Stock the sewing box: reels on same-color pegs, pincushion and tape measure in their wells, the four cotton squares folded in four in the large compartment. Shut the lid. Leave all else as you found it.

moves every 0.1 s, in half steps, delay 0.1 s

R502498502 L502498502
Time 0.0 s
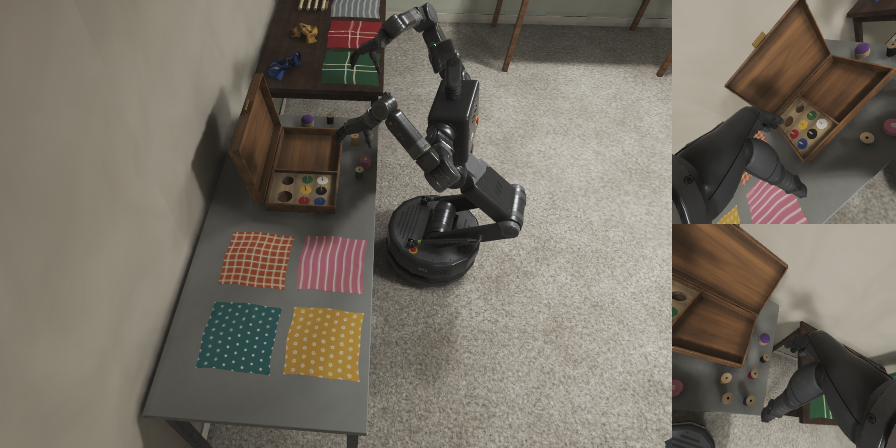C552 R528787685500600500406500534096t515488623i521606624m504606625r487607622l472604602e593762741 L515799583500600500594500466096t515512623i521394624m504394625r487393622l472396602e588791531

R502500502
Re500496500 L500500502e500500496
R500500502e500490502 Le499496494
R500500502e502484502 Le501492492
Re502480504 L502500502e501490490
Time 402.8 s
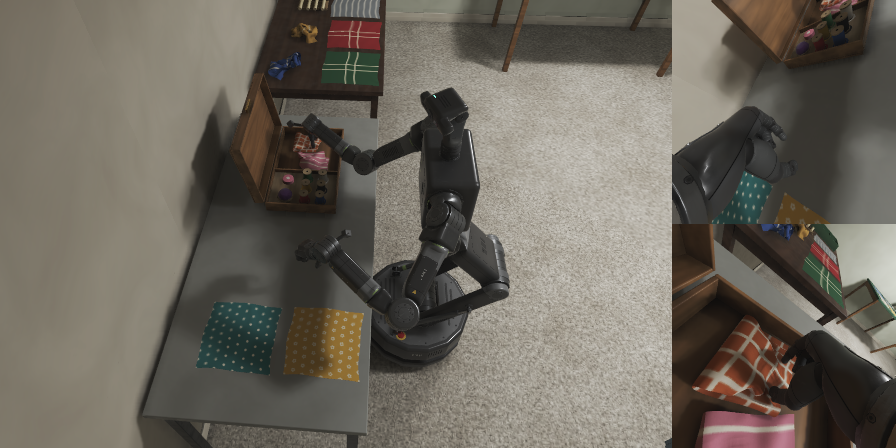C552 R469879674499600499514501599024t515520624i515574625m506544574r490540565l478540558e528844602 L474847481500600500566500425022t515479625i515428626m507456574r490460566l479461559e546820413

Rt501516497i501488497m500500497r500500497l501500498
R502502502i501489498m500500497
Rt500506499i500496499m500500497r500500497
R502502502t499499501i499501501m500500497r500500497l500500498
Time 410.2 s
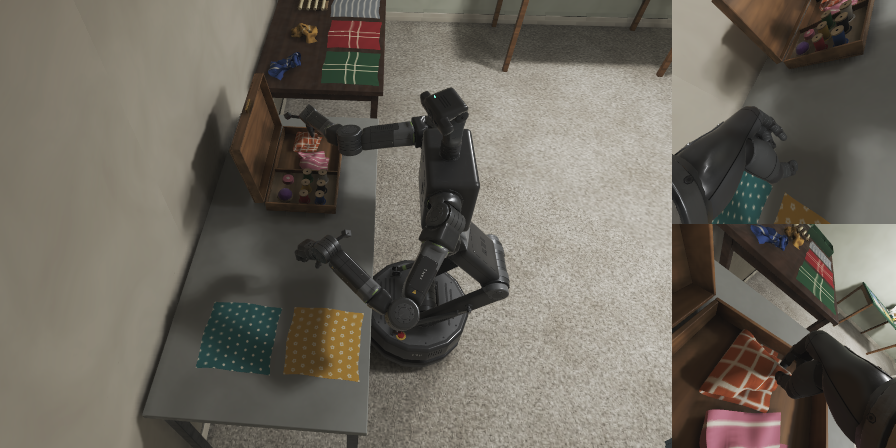C552 R468867673501600502514498599000t516542622i517557624m507545562r490543556l478542551e510800585 L474847481499600500566500425022t515479625i515428626m507456574r490460566l479461559e546820413

R502498482506500499500
R502500480508500499500
R502500482508500499500
R500502478506500499500
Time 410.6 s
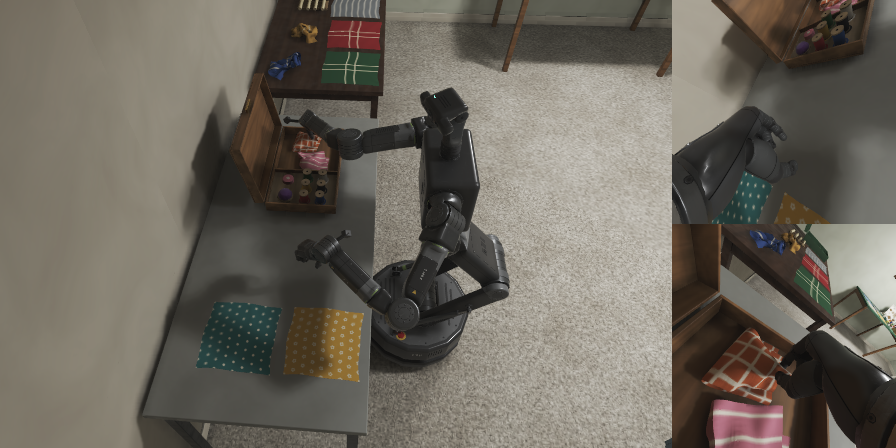C552 R468867669501600506514493599000t516542622i517557624m507545562r490543556l478542551e511802579 L474847481500600500566500425022t515479625i515428626m507456574r490460566l479461559e546820413

R502502480506500499500
R502502480506500499500
R502502482508500499500
R503504486508500499500
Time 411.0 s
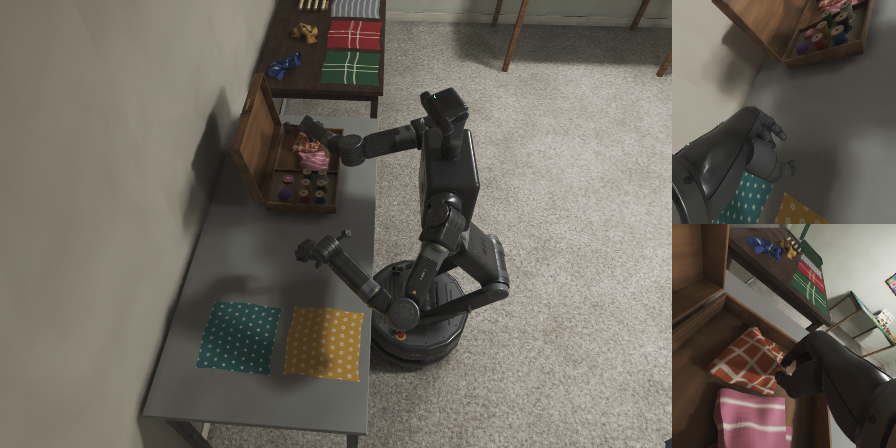C552 R467868664502599511514489598000t516542622i517557624m507545562r490543556l478542551e512804574 L474847481500600500566500425022t515479625i515428626m507456574r490460566l479461559e546820413

R501506488508500499500
R501510492508500499500
R502512496510500499500
R502512500510500499500
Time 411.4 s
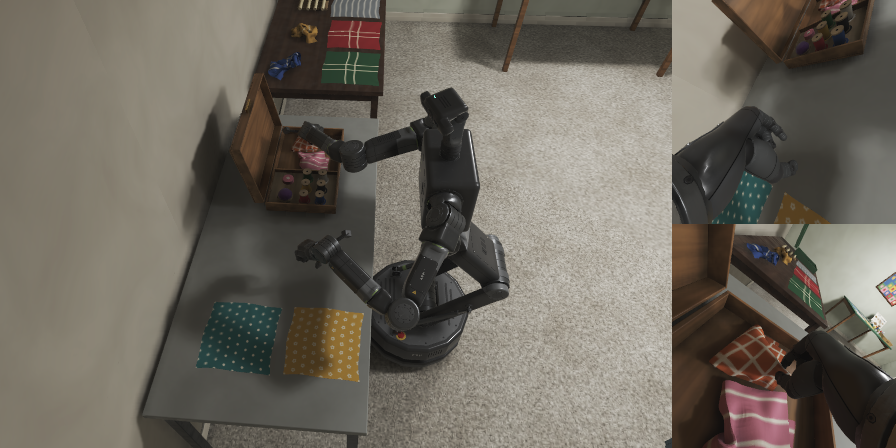C552 R467870662503598518514482597000t516542622i517557624m507545562r490543556l478542551e514809571 L474847481500600500566500425022t515479625i515428626m507456574r490460566l479461559e546820413

R502512500510500499500
R504510502510500499500
R504510504510500499500
R503508506510500499500
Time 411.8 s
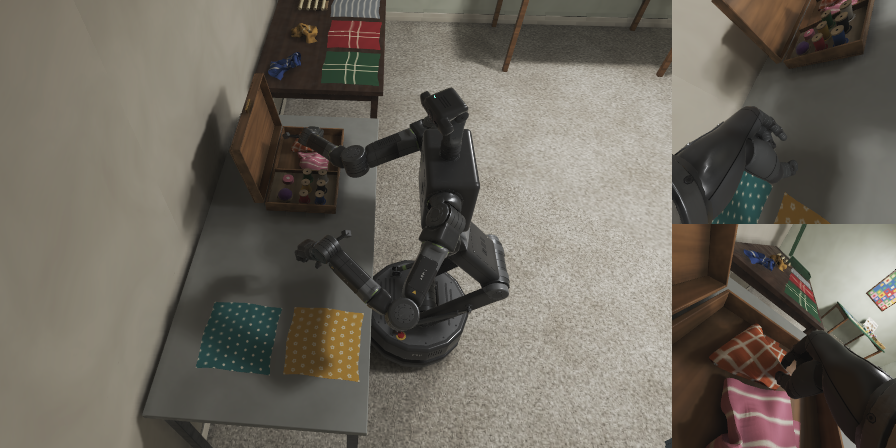C552 R468872662503597524514475596000t516542622i517557624m507545562r490543556l478542551e515814570 L474847481500600500566500425022t515479625i515428626m507456574r490460566l479461559e546820413

R501506506510500499500
R503506508510500499500
R505506508510500499500
R505506508510500499500
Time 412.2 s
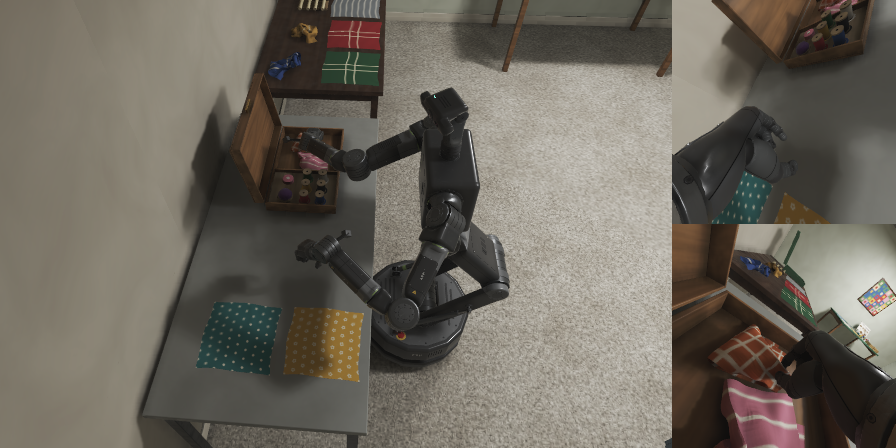C552 R468874663504595531513468594000t516542622i517557624m507545562r490543556l478542551e517818570 L474847481500600500566500425022t515479625i515428626m507456574r490460566l479461559e546820413

R503506508512500499500
R503506510512500499500
R503504512510500499500e511532507
R503504512510500499500e511532509
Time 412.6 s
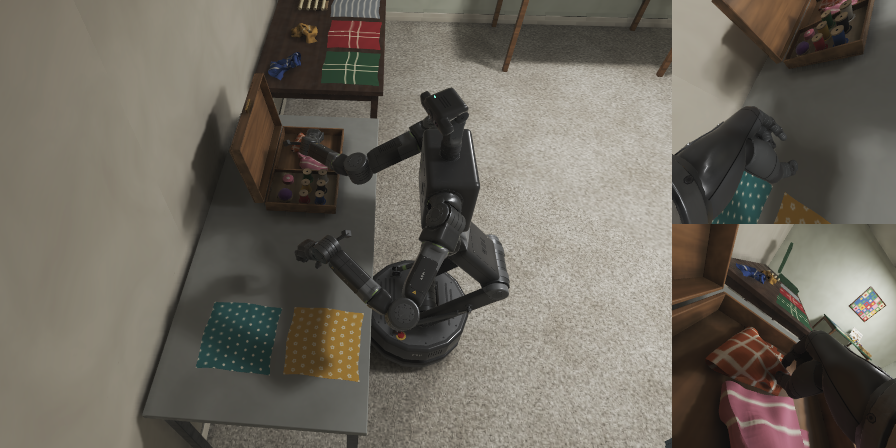C552 R468875666505592540513460591000t516542622i517557624m507545562r490543556l478542551e519823570 L474847481500600500566500425022t515479625i515428626m507456574r490460566l479461559e546820413

R501504512510500499500e511530509
R501502512508500499500e509524509
R503502510506500499500e509522509
R503500508504500500500e507516507
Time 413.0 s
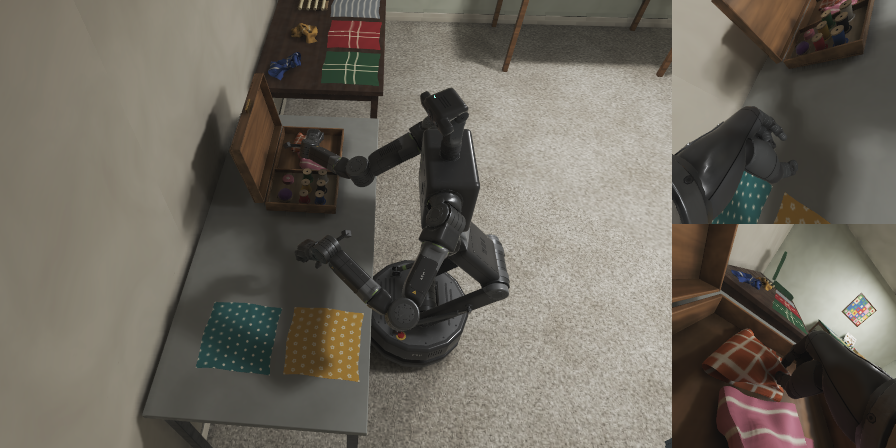C552 R468876668506589545513455588000t516542622i517557624m507545562r490543556l478542551e521829572 L474847481500600500566500425022t515479625i515428626m507456574r490460566l479461559e546820413

Re505514506
R502500504502500500500
hold
hold
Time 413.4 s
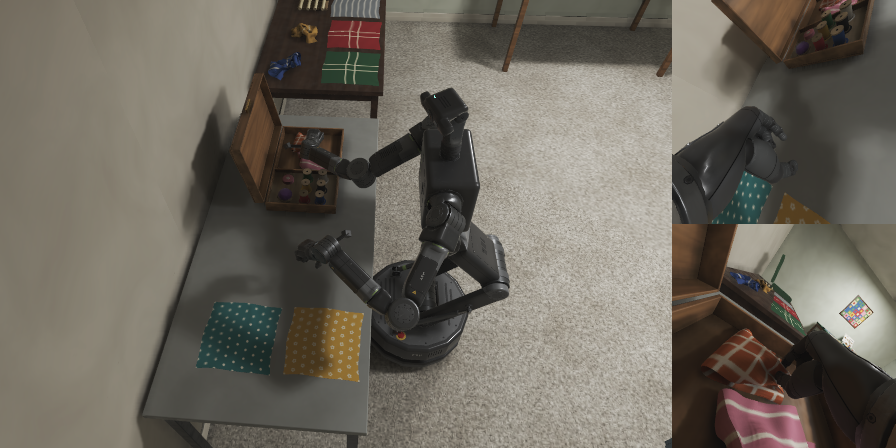C552 R468876668507588547512453587000t516542622i517557624m507545562r490543556l478542551e521831573 L474847481500600500566500425022t515479625i515428626m507456574r490460566l479461559e546820413

hold
Rt502518492i503481491m500500501
Rt500503498i500494497m499501503r500498503l500500502
Rt500487502i499509501m499500507r500498507l501497505
Rt500481502i499514501m500499507r500499506l501496506
Rt500480502i499515502m500499505r500500503l501498506
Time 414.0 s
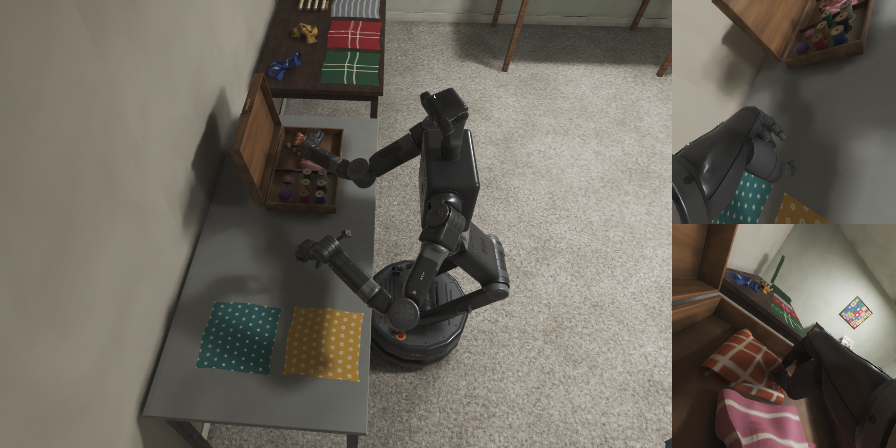C552 R468876668507588547512453587002t516536623i516561624m506545567r490541561l479540555e521831573 L474847481500600500566500425022t515479625i515428626m507456574r490460566l479461559e546820413

Rt499489501i499508501r500500502
Rt500497500i500502500m500500502r500500502
Rm500500502r500500502
Rt500499500m500500502r500500502
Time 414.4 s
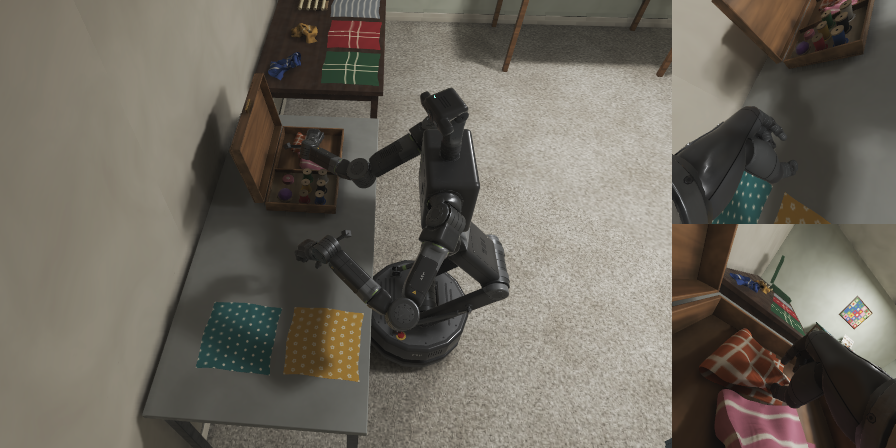C552 R468876668507588547512453587021t515522624i515572625m506544573r490541565l479539559e521831573 L474847481500600500566500425022t515479625i515428626m507456574r490460566l479461559e546820413

Rm500500502
Rt499499501
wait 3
R502496502498500500500
R502494502496500500500
R502490504492500501500e498496502
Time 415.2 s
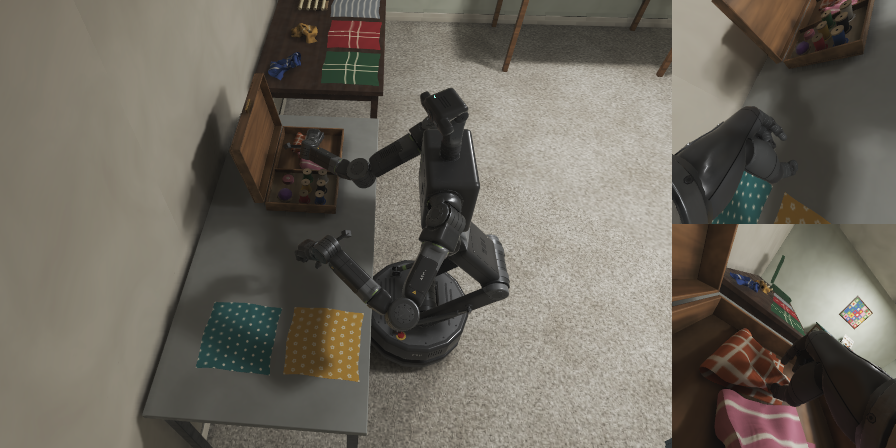C552 R468875668507589546512454588021t515522625i515572625m506544574r490541565l479539559e521830573 L474847481500600500566500425022t515479625i515428626m507456574r490460566l479461559e546820413

R502488504490500501500e498496502
R502484504488500501500t500500499e494490503
R500482504486500503500e492484501
R501480506486500503500e490482503
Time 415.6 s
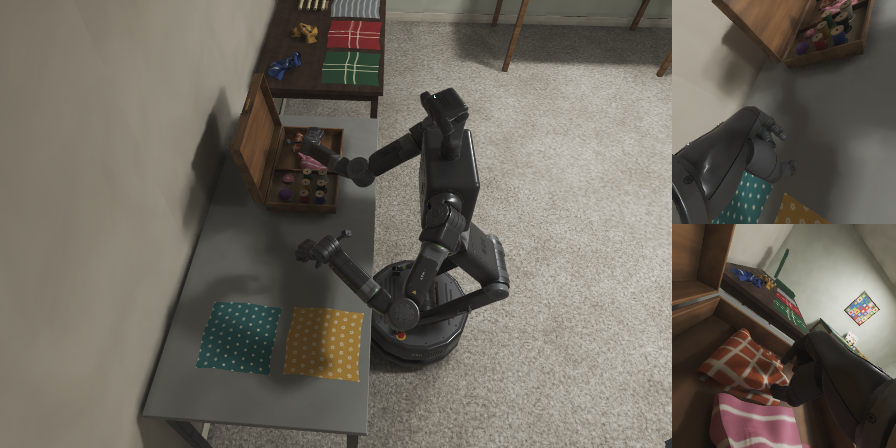C552 R468873668505592538513462591021t515522624i515572625m506544574r490541565l479539559e520828573 L474847481500600500566500425022t515479625i515428626m507456574r490460566l479461559e546820413

R503482506484500502500e491482507
R503484508484500502500e491482509
R503486508484498502500e489482511
R503488510484498502500e491484511
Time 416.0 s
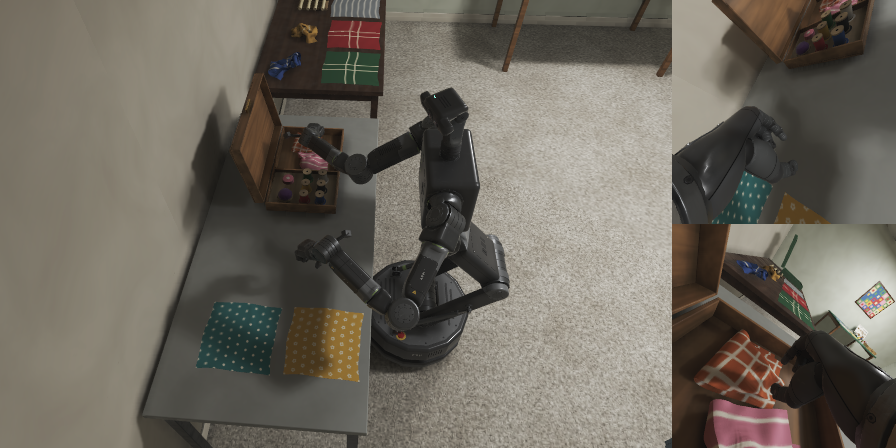C552 R468870669504596528513472595021t515522624i515572625m506544574r490541565l479539559e518825575 L474847481500600500566500425022t515479625i515428626m507456574r490460566l479461559e546820413

R503488510484498502500e491486513
R503488510484498504500e491486515
R503490508484498504500e491486515
R503488508484498502500e492486517
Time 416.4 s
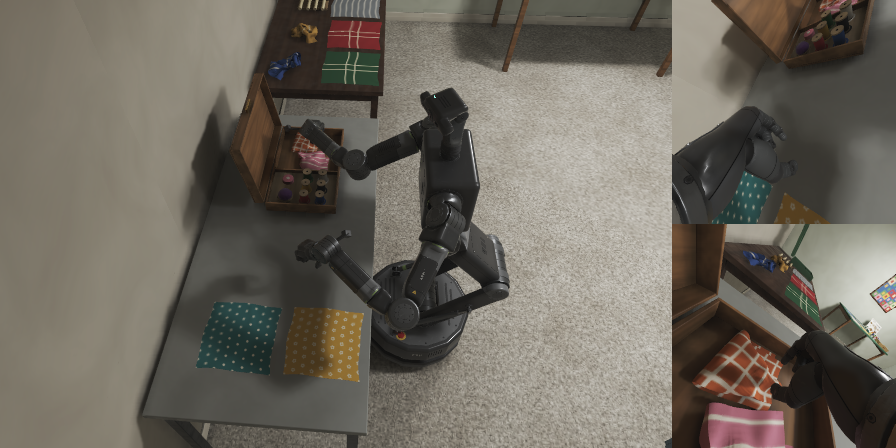C552 R468868670502598518512481598021t515522624i515572625m506544574r490541565l479539559e516822577 L474847481500600500566500425022t515479625i515428626m507456574r490460566l479461559e546820413

R503488510484500502500e492488521
R503488510484500502500e492488521
R503488508484498502500e492488521
R503490508486498501500e494492519
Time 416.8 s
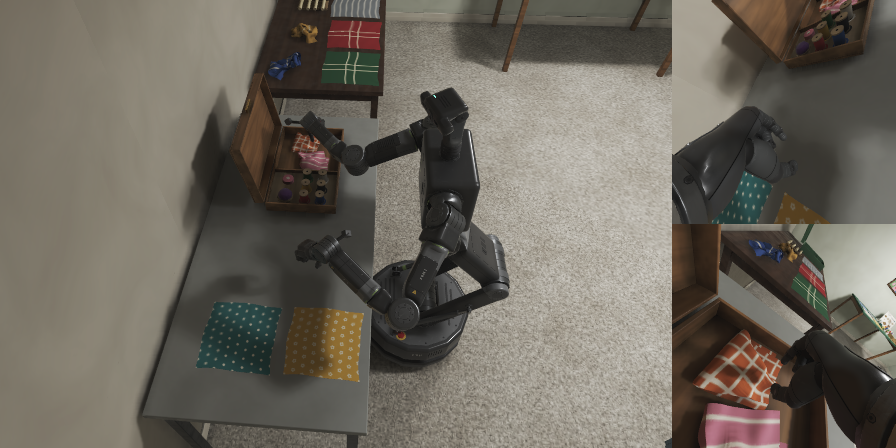C552 R469866671501600506511494599021t515522624i515572625m506544574r490541565l479539559e515819581 L474847481500600500566500425022t515479625i515428626m507456574r490460566l479461559e546820413

R501490508490498503500e496494518
R503494506492498501500e499500514
R502494504494500501500e501504512
hold
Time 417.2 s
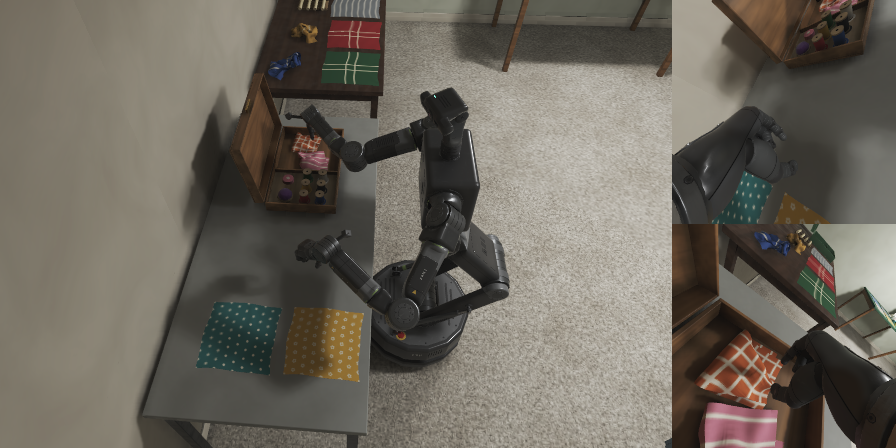C552 R469865672500600500510500599021t515522624i515572625m506544574r490541565l479539559e514819584 L474847481500600500566500425022t515479625i515428626m507456574r490460566l479461559e546820413

hold
hold
R500498502500498500500
R500498502500494500500e504510502
R498498502500490500500e506514501
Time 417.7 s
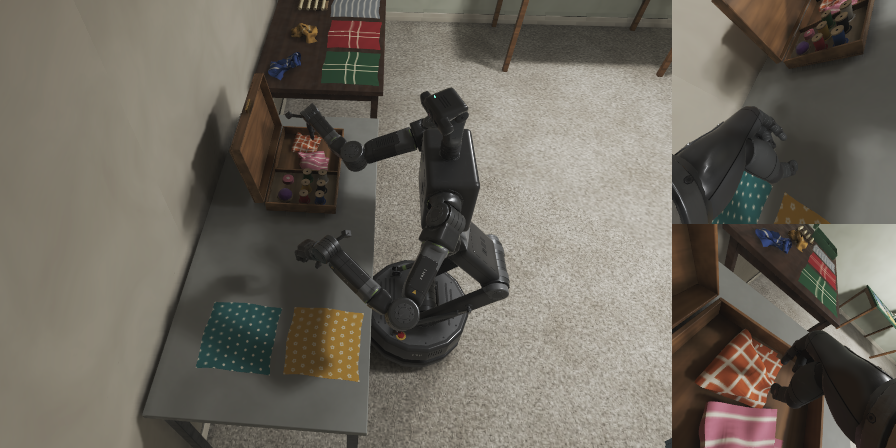C552 R468865672500600499510501600021t515522624i515572625m506544574r490541565l479539559e515820585 L474847481500600500566500425022t515479625i515428626m507456574r490460566l479461559e546820413

R498498500500486500500e506516499
R494496501500482502500e506518499
R494496501500480502500e508522503
R494494501500478500500e509524507
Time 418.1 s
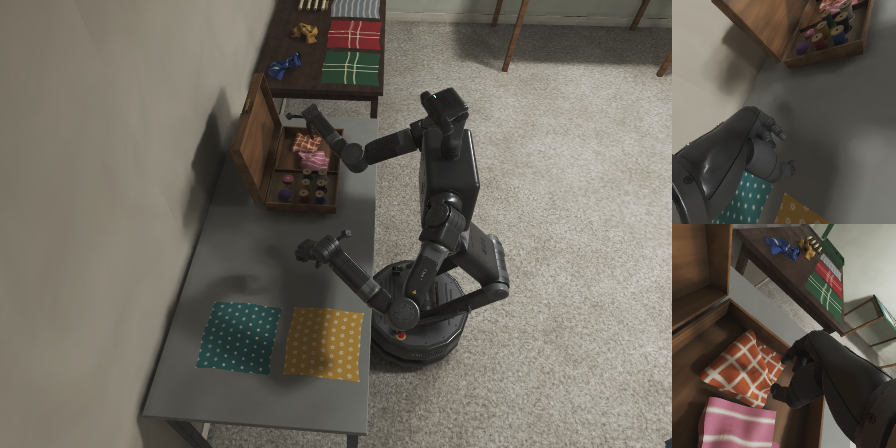C552 R467864672500600500499500600021t515522624i515572625m506544574r490541565l479539559e516824585 L474847481500600500566500425022t515479625i515428626m507456574r490460566l479461559e546820413

R494494503500478500500e511524509
R494496503500478500500e511526509
R494496501500478500500e511524511
R494498499500480500500e511526513
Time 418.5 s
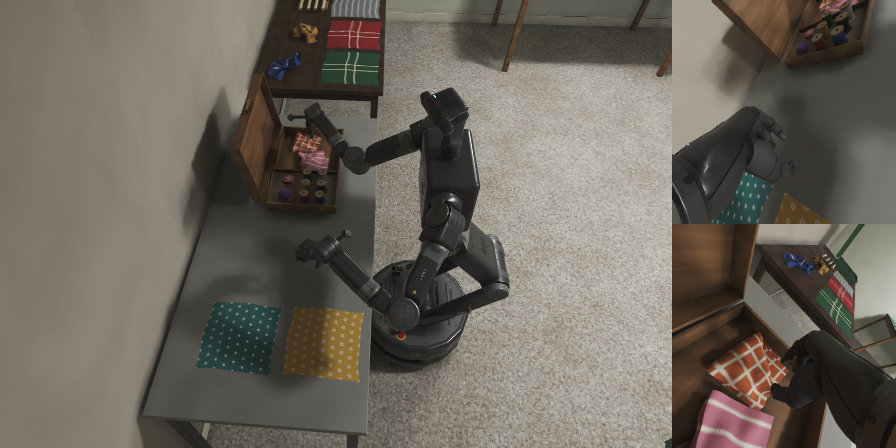C552 R466864672500600500483500599021t515522624i515572625m506544574r490541565l479539559e518829587 L474847481500600500566500425022t515479625i515428626m507456574r490460566l479461559e546820413

R494496501500480502500e511526515
R494496501500478502500e512526517
R494496501500478502500e514524519
R494496503500478500500e514522523
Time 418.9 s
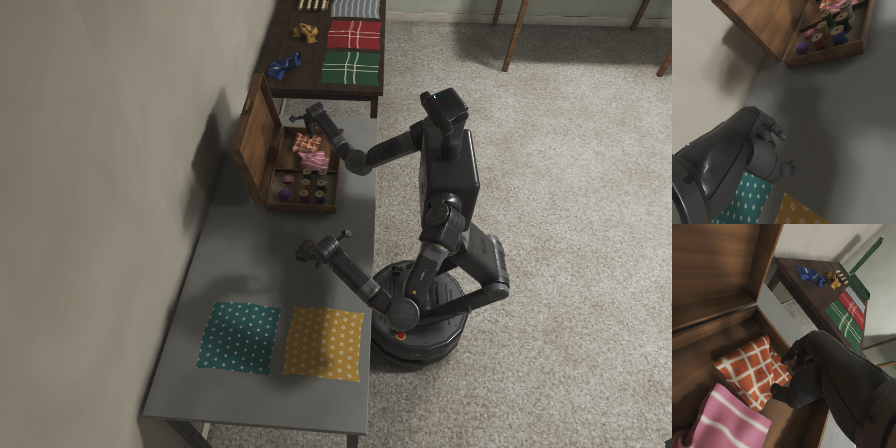C552 R464863671500600500468500595021t515522624i515572625m506544574r490541565l479539559e521834590 L474847481500600500566500425022t515479625i515428626m507456574r490460566l479461559e546820413

R494496503498478500500e512522525
R494496501498478500500e513522527
R494496501500478500500e515522527
R494496501500480502500e517520529
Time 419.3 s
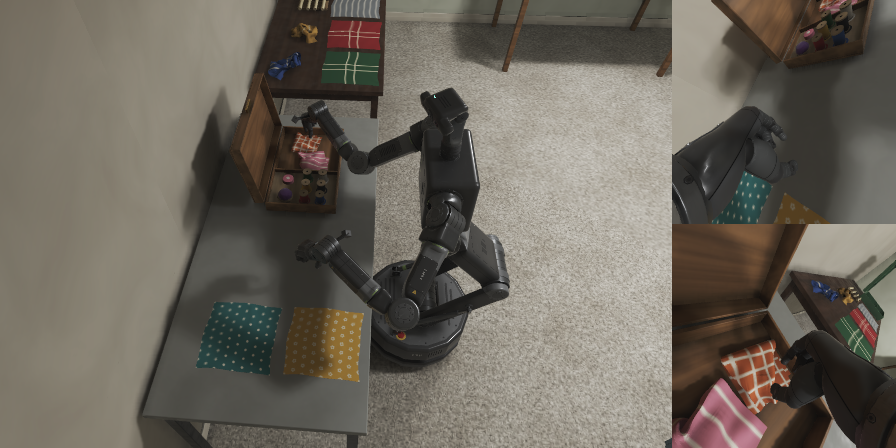C552 R462863671500600500454500589021t515522624i515572625m506544574r490541565l479539559e524838595 L474847481500600500566500425022t515479625i515428626m507456574r490460566l479461559e546820413

R494498501500480502500e517520529
R494498501500478500500
R494500501500478500500
R494500501498478500500
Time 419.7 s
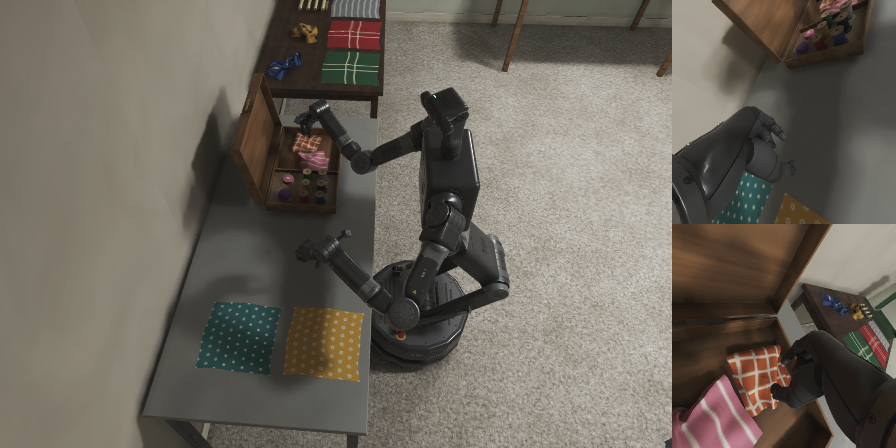C552 R461863671500600500441500581021t515522624i515572625m506544574r490541565l479539559e526841600 L474847481500600500566500425022t515479625i515428626m507456574r490460566l479461559e546820413

R494502501498478500500
R492502501500478500500
R494502501500480502500
R494502501500480502500
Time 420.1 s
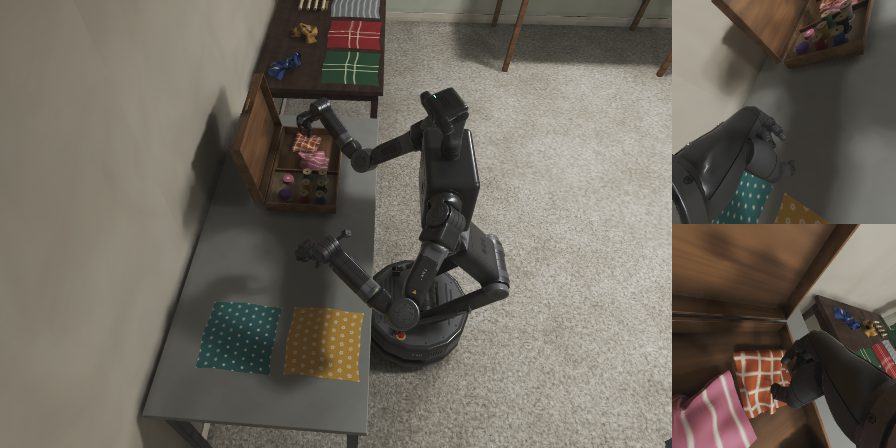C552 R459863671501600500429500570021t515522624i515572625m506544574r490541565l479539559e526841602 L474847481500600500566500425022t515479625i515428626m507456574r490460566l479461559e546820413

R494504501500478500500
R492504501500478500500
R492502501498478500500
R494502501498478500500
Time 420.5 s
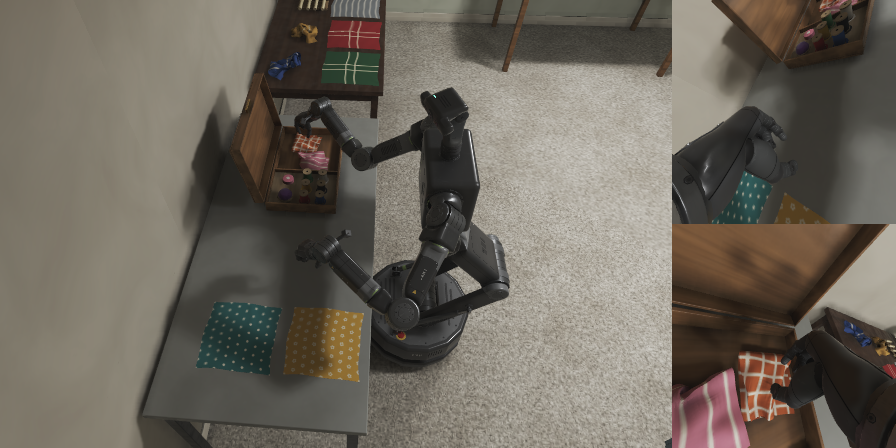C552 R457864671500600500419500559021t515522624i515572625m506544574r490541565l479539559e527841605 L474847481500600500566500425022t515479625i515428626m507456574r490460566l479461559e546820413

R494502501500478500500
R494504501500480502500
R494502501500480502500
R494504501500478500500
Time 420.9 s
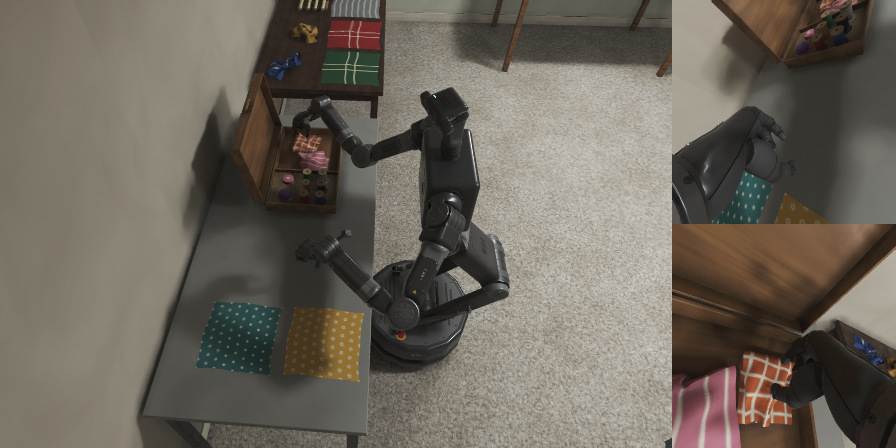C552 R455865671500600500410500544021t515522624i515572625m506544574r490541565l479539559e527840608 L474847481500600500566500425022t515479625i515428626m507456574r490460566l479461559e546820413

R492502501500478500500
R492504501500478500500
R494504501500480500500
R496508500500480500500
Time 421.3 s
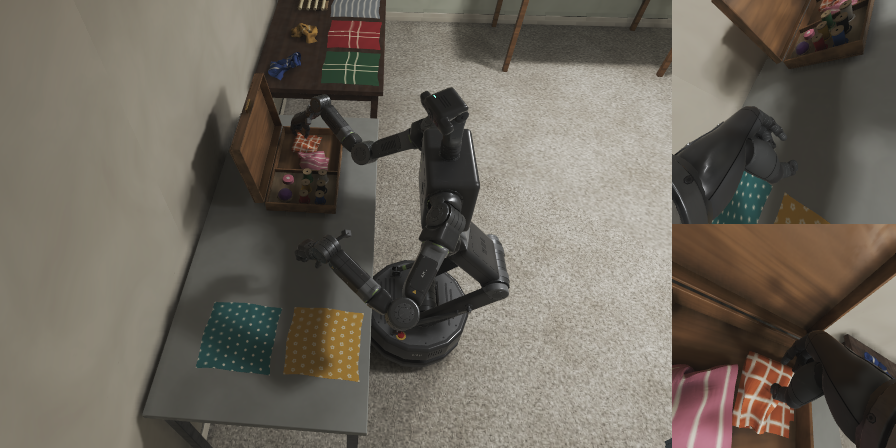C552 R453866671501600500405501531021t515522624i515572625m506544574r490541565l479539559e527839612 L474847481500600500566500425022t515479625i515428626m507456574r490460566l479461559e546820413

R494514501498480500500
R496526500498486500500
R498534502500490500500
R500538500
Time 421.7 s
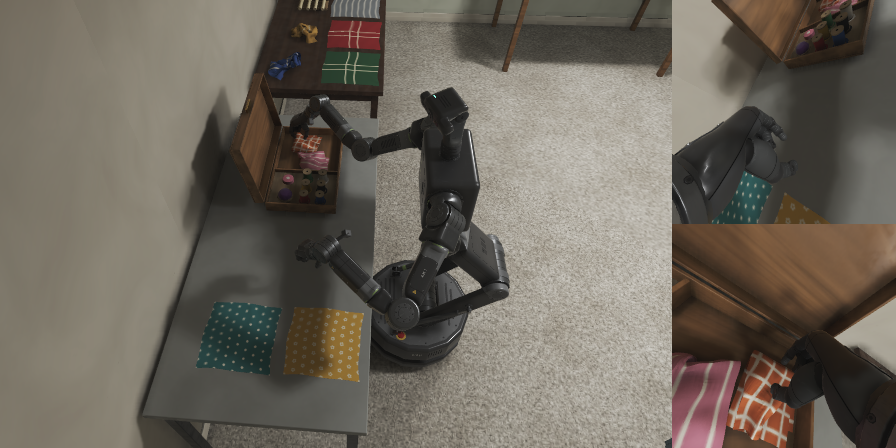C552 R452871671501600499402501520021t515522624i515572625m506544574r490541565l479539559e528838615 L474847481500600500566500425022t515479625i515428626m507456574r490460566l479461559e546820413

R500532500500496502500
R500522500
R502512500
Rt500505500i500495500m500499500
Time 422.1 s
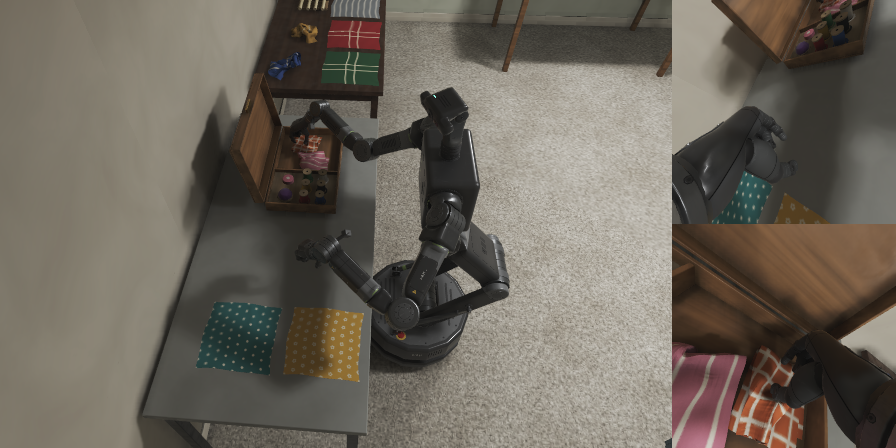C552 R452877672500600500402500517021t515522624i515572625m506544574r490541565l479539559e529840616 L474847481500600500566500425022t515479625i515428626m507456574r490460566l479461559e546820413

Rt501509499i501491499m500500497r500500497l500500497
Rt501510498i501490498m500500497l501500497
Rm500500497r500500497
Rt500502500i500499500m500500497r500500497l501501498
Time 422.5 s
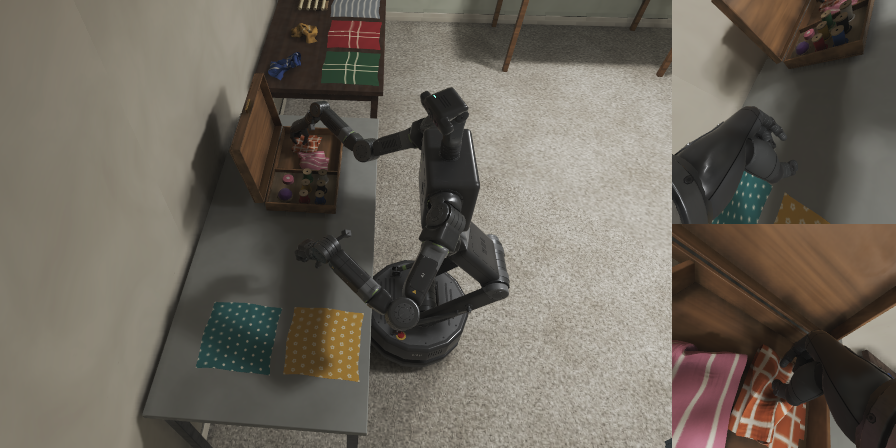C552 R452877672500600500402500518008t516531623i516562624m506544571r490541563l479539557e529840616 L474847481500600500566500425022t515479625i515428626m507456574r490460566l479461559e546820413

Rt499498501i499502501m500500497l500500498
R500498500i499503501m500500497r500501498l500501498
Rm500500499r500501500l500501500
Rt500499501m500500502r500500501l500500501
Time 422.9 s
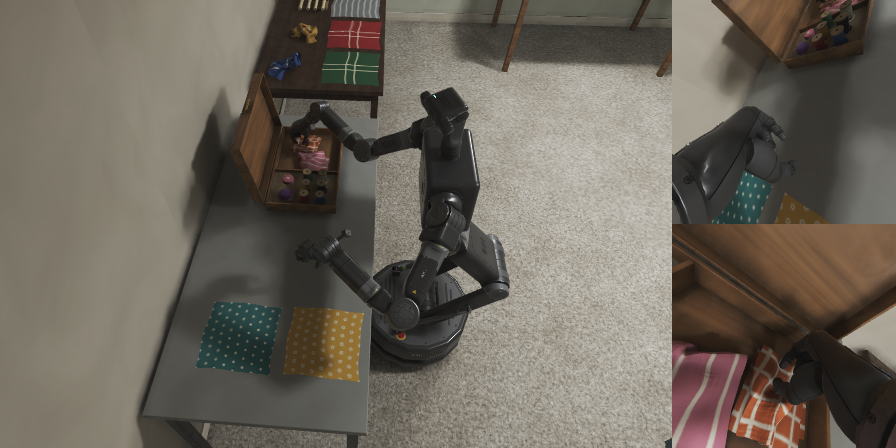C552 R452877671500600500402500518009t515530623i516564624m507544567r490541560l479540555e529840616 L474847481500600500566500425022t515479625i515428626m507456574r490460566l479461559e546820413

Rt500499501r500500502l500500502
Rt500499501i500501501m500500503r500499502
Rr500500502l500500502
Rm500500502
Rt500501500i499499500r500500502
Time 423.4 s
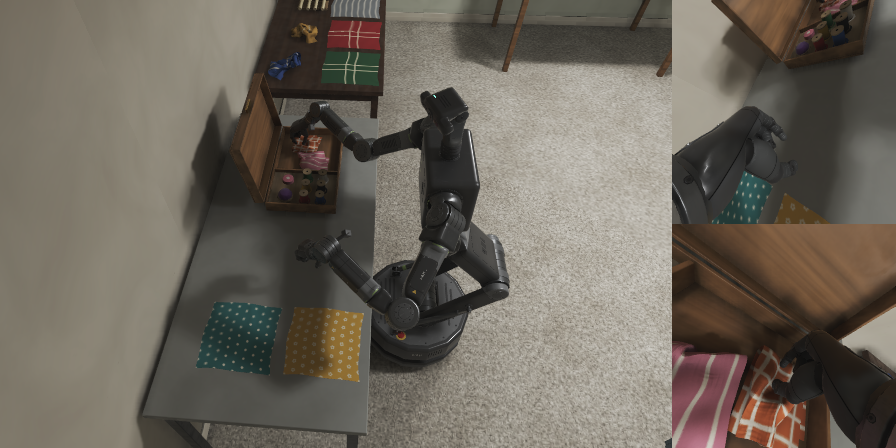C552 R452877671500600500402500518011t515529624i516566626m507544571r490541563l479540557e529840616 L474847481500600500566500425022t515479625i515428626m507456574r490460566l479461559e546820413

Rm500500502
Rt501500500i500499500l500499501
Rt500496500i500503500
Rt500492500i500507500m499500502r500500501l500500501
Rt500492500i500508500r500500502l501500501
hold
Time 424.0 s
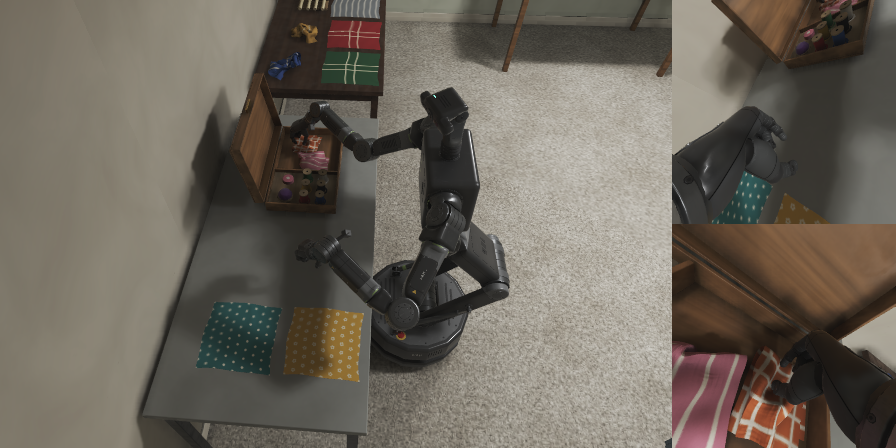C552 R452877672500600500402500518018t515524624i515570626m506543574r490541565l478539559e529840616 L474847481500600500566500425022t515479625i515428626m507456574r490460566l479461559e546820413

hold
hold
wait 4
R502502500
R502504500
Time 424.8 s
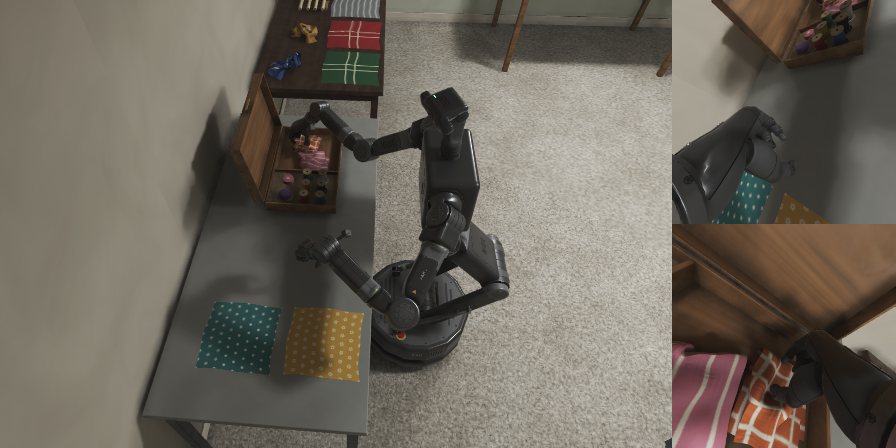C552 R452878672500600500402500518023t515521624i515574626m506543574r490541566l479539559e529840616 L474847481500600500566500425022t515479625i515428626m507456574r490460566l479461559e546820413

R502506500
R502504500
R502504500
R502504500
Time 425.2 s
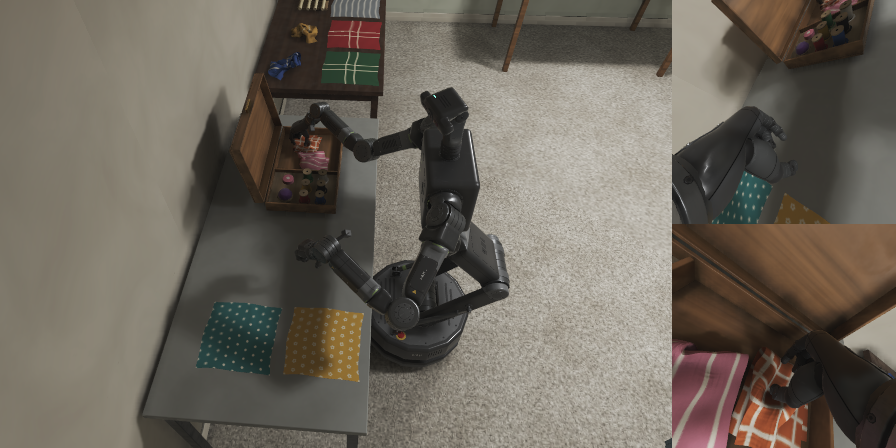C552 R452879671500600500402500518023t515521624i515574626m506543574r490541566l479539559e530840616 L474847481500600500566500425022t515479625i515428626m507456574r490460566l479461559e546820413

R502504500
R502506500
R502506500t500499500
R502506500
hold
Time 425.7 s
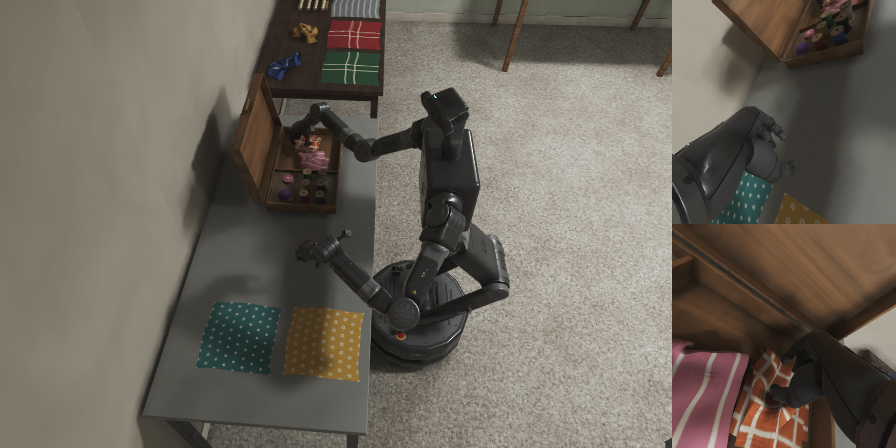C552 R452879671500600500402500518023t515520624i515574626m506543574r490541566l479539559e530840616 L475847481500600500566500425022t515479625i515428626m507456574r490460566l479461559e546820413

hold
Ri499500500
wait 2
Rt500504500i500495500
R502506500500500498500i500494500
R502504500t500504500i500494500
Rt500504500i500494500
Rt500504500i500493500
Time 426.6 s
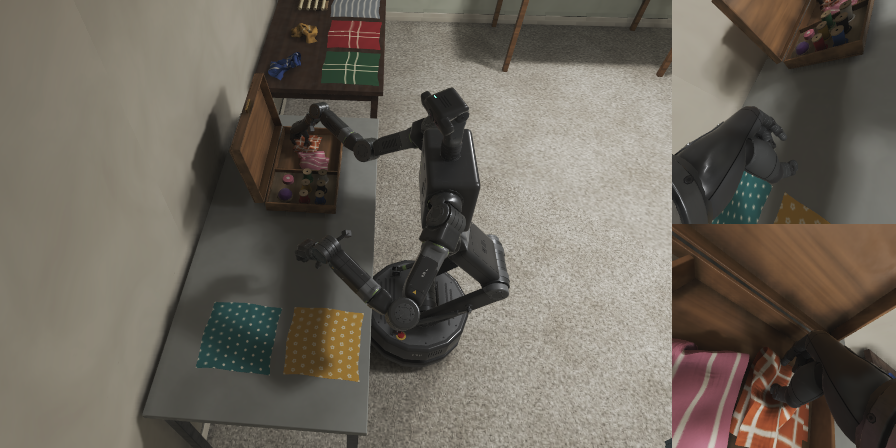C552 R452879671501600500402501518019t515522624i515569626m506543574r490541566l479539559e529840616 L475847481500600500566500425022t515479625i515428626m507456574r490460566l479461559e546820413

Rt500505500i500493500
Ri501492500
Rt500505500i501492500
Rt500506500i501492499
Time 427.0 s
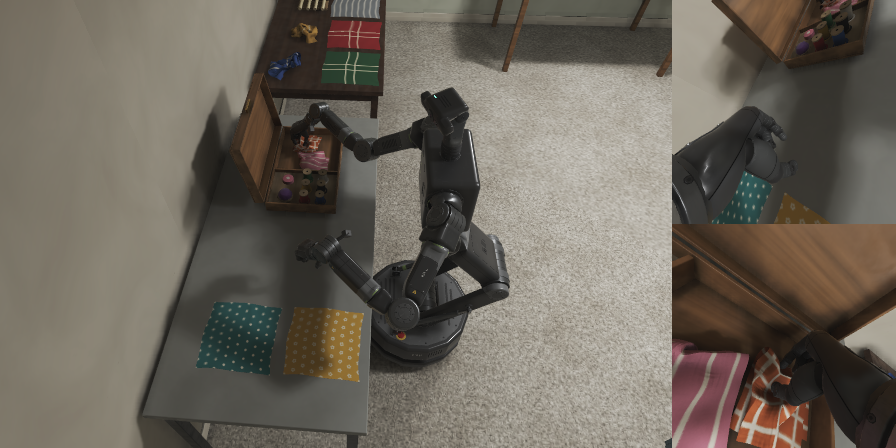C552 R452879671501600500402501518011t515526625i516560626m506543574r490541566l479539559e529840616 L475847481500600500566500425022t515479625i515428626m507456574r490460566l479461559e546820413

Ri501492499
R502504500t500506500i501492499
Rt501507499
Rt501508499i501493498
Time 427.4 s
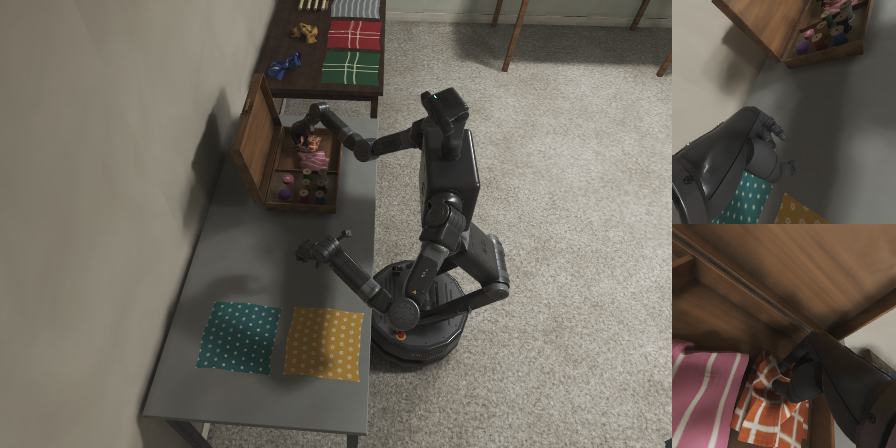C552 R452879671501600500402501518005t514529625i516554626m506543574r490541566l479539559e529840616 L475847481500600500566500425022t515479625i515428626m507456574r490460566l479461559e546820413

Rt501508499i501494498
Rt500503499i500498499
Rt501512496i502489496m500500499r500500498l500500499
R502502500t503523492i504479491m501500497r500500497l500500498
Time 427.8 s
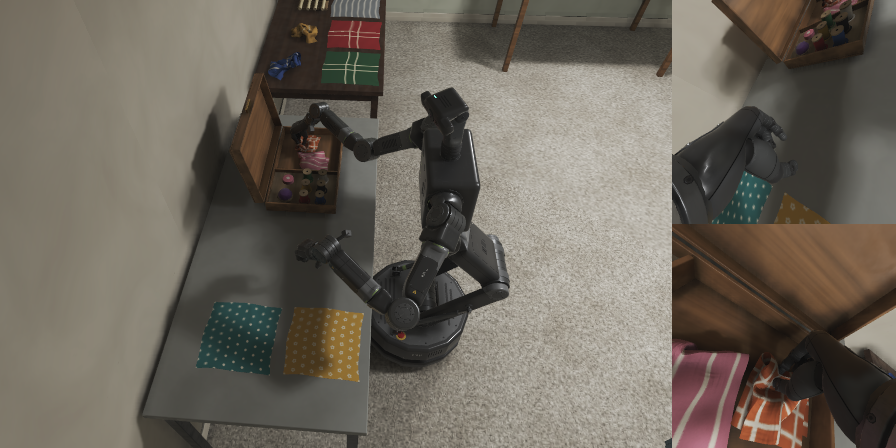C552 R452879671501600500402501518000t514532625i517551625m506543574r490541566l479539559e529840616 L475847481500600500566500425022t515479625i515428626m507456574r490460566l479461559e546820413

R502502500t504530488i506472486l500500497
Rm500500497r500500497
Rt504530488i506472485m500500497r500500497l501501497
Rt504531487i506472484m500500497
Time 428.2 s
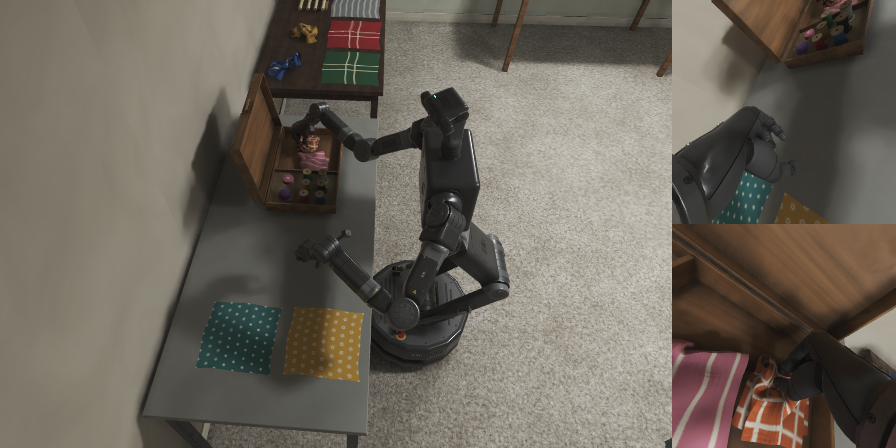C552 R452879671501600500402501518000t515534625i517549625m506544569r491541562l479540555e529840616 L474847481500600500566500425022t515479625i515428626m507456574r490460566l479461559e546820413

Rm500500497r499500497l500501498
Rm500500497l500500498
R502498500i506471484m500500497r500500497l500500498
Rm500500497r500501497l500501498
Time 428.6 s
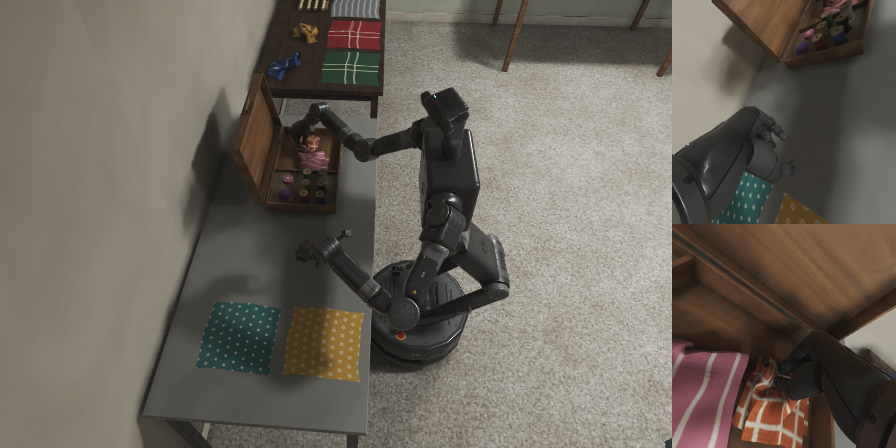C552 R452879671501600500402501518000t515534624i517549625m506544566r490540559l479540553e529840616 L474847481500600500566500425022t515479625i515428626m507456574r490460566l479461559e546820413

R502496500500500502500m500500497
R504490502501500506500m500501498l500501499
R506482501501498508500r500501499l500501499
R508474501501498510500m500501499
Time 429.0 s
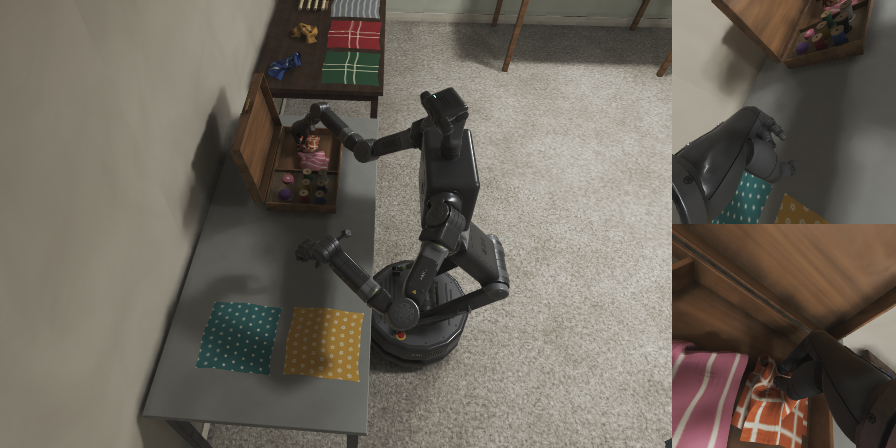C552 R452877672498600500402498517000t515534624i517550625m506544563r490542557l478542551e530841615 L474847481500600500566500425022t515479625i515428626m507456574r490460566l479461559e546820413

R508470499501500510500r500501499
R508468499503500510500r499501499
R508468499503500512500
R510470501501500512500
